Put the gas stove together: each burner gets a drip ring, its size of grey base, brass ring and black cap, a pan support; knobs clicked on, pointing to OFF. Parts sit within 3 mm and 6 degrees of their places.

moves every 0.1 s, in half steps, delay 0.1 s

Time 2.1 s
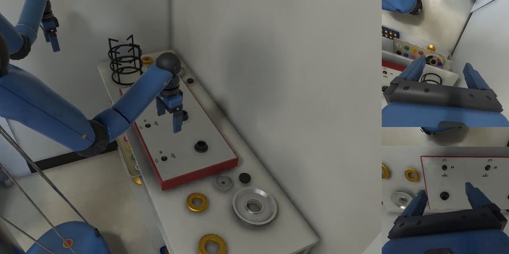C543 R488686459500600500444500583094e440646399 L350685584500600500444500583094e351642505

hold
R508492491502500499500 L517492501502500499500
R520480480503500495500 L544482502503500497500
R535468467508500488500 L572470501505500493500
R549458455511500482500 L594462501506500489500
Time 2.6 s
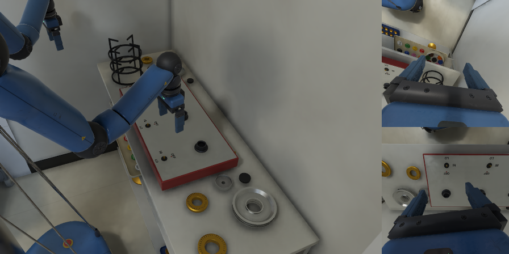C543 R491683456503600502444500583094e440647397 L356683584502600501444500583094e353642505

R547458454513500484500 L605458502509500487500
R537464463508500488500 L609456504511500485500
R523478475 L607456505510500484500
R511488488500500497500 L604458508508500485500
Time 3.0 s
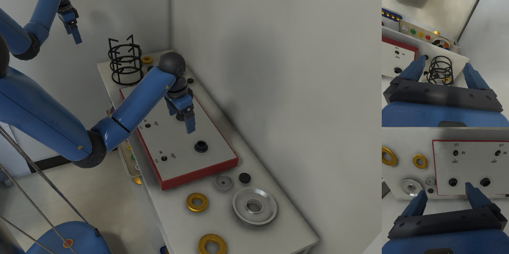C543 R501675447514599509444500583094e439649392 L379673585512599509443499582094e360641505

R504494499 L595462505508500488500
L582466503505500490500
R500500500 L558476500503500495500
L531486499
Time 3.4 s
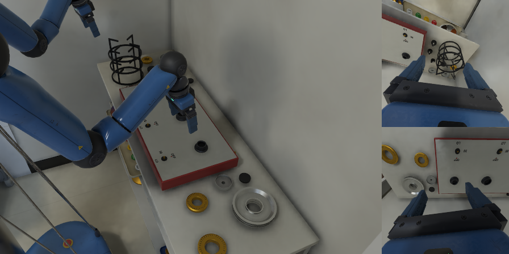C543 R502674446514599509444500583094e440649391 L399666586519597513443500582094e367639507

L511494501
hold
hold
hold
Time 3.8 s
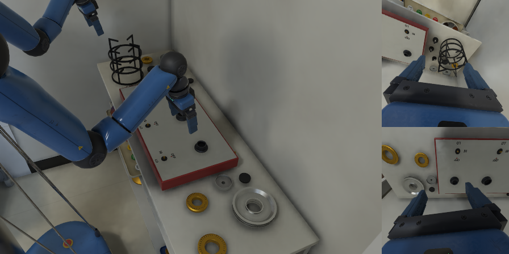C543 R502674446514598509444500583094e440649391 L402665586520597514443500582094e368639507

hold
B502502499
B505508497
R500500500 B511516493
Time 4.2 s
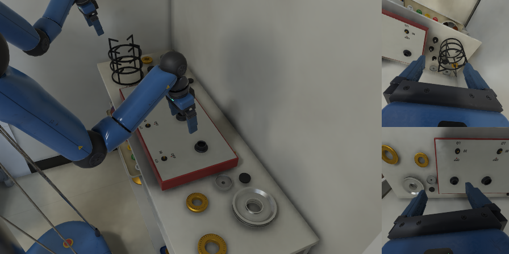C543 R502674446514598510444500583094e440649391 L402664586520597514444500583094e369639508

B516524490
B521531487
B525537485
B529542483
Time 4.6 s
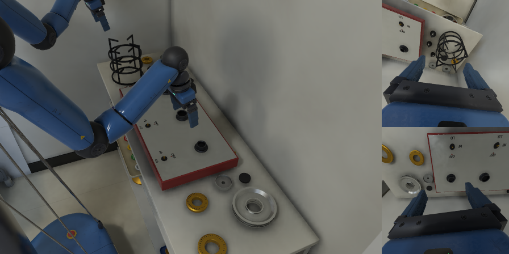C543 R503674455515598509447500585094e439649401 L408664598520597514446500584094e372639519

B531545481
B533547480
B534548479
B533547479
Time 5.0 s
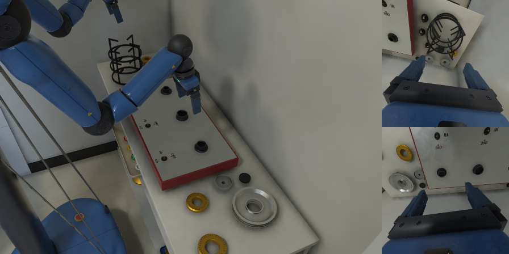C543 R507674472515598508452500588094e440649421 L420665621521597512452500587094e379639543

B532546480
B530543482
B528540483
B524535485
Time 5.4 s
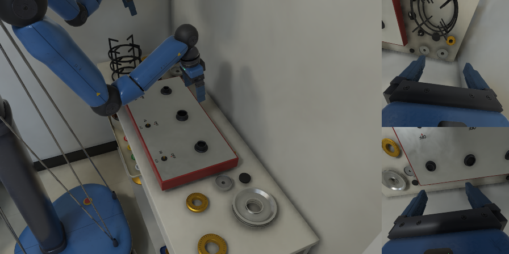C543 R511674489516599507457501590094e442649441 L434665642522597510457500590094e388639567

B519528488
B514521491
L498494491502500499500 B509514494
B504506497
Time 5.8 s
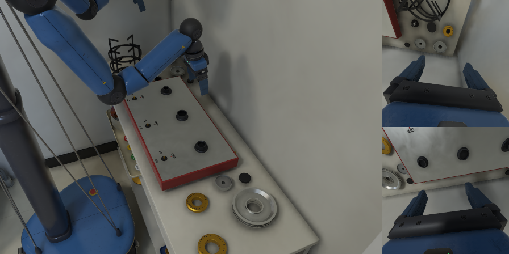C543 R515674498516599506460501592094e443649454 L443665654522597510460500592094e395639582

hold
hold
hold
hold
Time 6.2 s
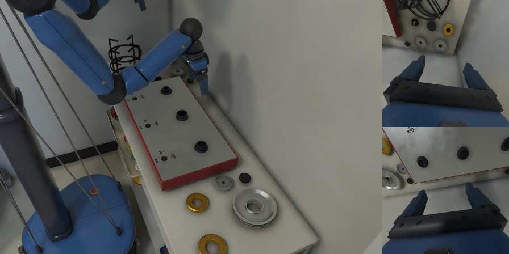C543 R515674497516598507461500592094e444649456 L443664653523597510460500592094e395639583

L501502504
hold
hold
hold
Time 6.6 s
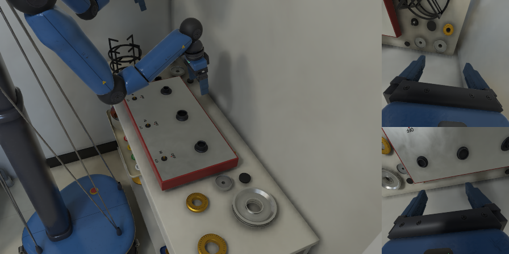C543 R515674498516599506460500592094e444649456 L444665654523597510460500592094e395639583

hold
hold
R500504500 L500504500
R500514500e500514500 L500516500e500514500
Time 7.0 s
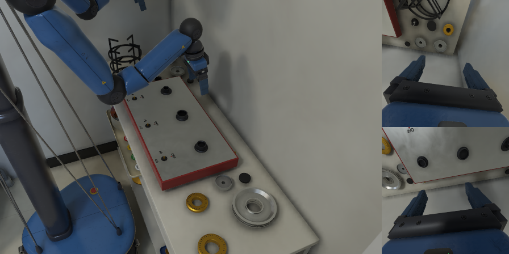C543 R515674498516598507461500592094e444649456 L443664654523597510460500592094e396639583

R498526501e500530500 L500528500e500530500
R500538500e500540500 L500536500e500540500
R500546500e499542498 L500544500e500542500
R500550500e496542498 L500550500e499544498
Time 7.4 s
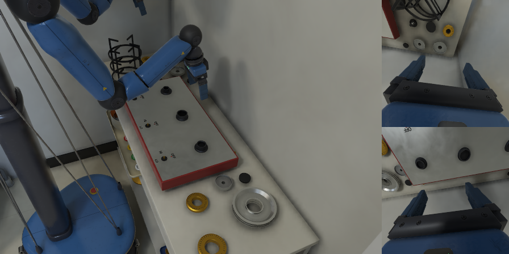C543 R515681498516599506461500592094e443654455 L443672654523597510460500592094e395644583

R500544500e499540498 L500546500e499542498
R500540500e500540500 L500540500e500540500
R500538500e500540500 L500538500e500540500
R500540500e500540500 L500538500e500540500
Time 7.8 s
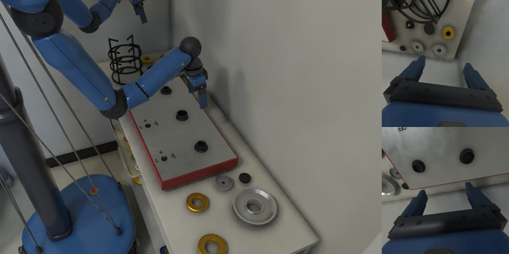C543 R515692498516599506461500592094e443666455 L444683654523597510460500592094e395656583

R500540500e500540500 L499540498e500540500
R500536500e500540500 L499538498e500540500
R500536500e500540500 L500536500e501540502
R500540500e500542500 L500538500e500540500
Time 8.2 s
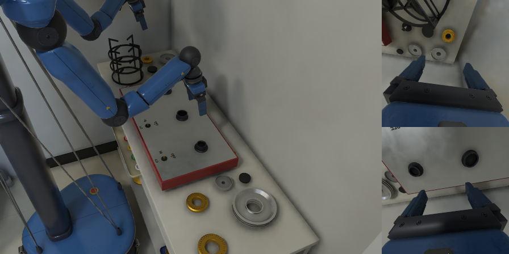C543 R515700498516598507461500592094e443673455 L443691654523597510460500592094e395663583

R499540498e500542500 L500540500e500540500
R499538498e500540500 L500538500e500540500
R500538500e500540500 L500538500e500540500
R500540500e500540500 L499540498e500540500
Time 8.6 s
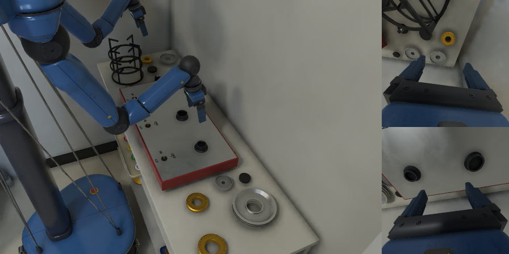C543 R515710498516599507461500592094e443684455 L444701654523597510460500592094e395674583

R500536500e501540502 L499536498e500540500
R500528500e504538502 L500526500e501538504
R500514500e504524502 L500514500e501524504
hold
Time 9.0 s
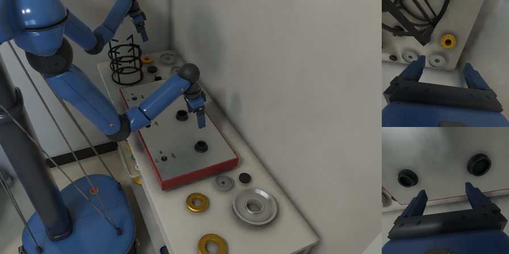C543 R515716498516598507461500592094e443691455 L444707654523597510460500592094e395680583

hold
hold
hold
hold
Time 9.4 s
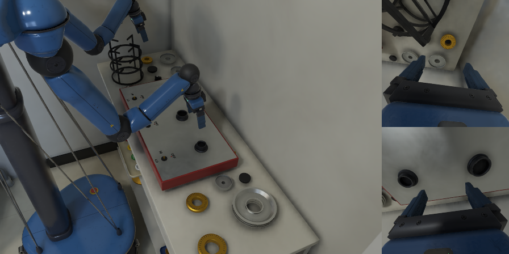C543 R515716498516598507461500592094e444691456 L443707654523597510460500592094e396681583

R513502478500500500485
R529504454
R542506432502500499500 L500500500
R549508418
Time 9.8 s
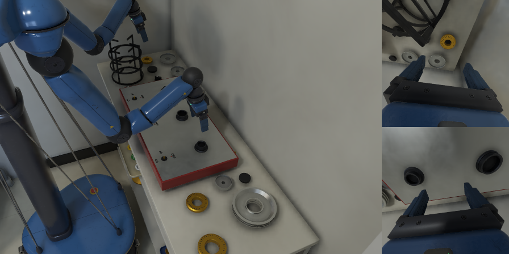C543 R520717489516598507460500592079e445692452 L443707654523597510460500592094e396681583

R552508413
R555506413500500497500
R555508413
R555508413500500497500
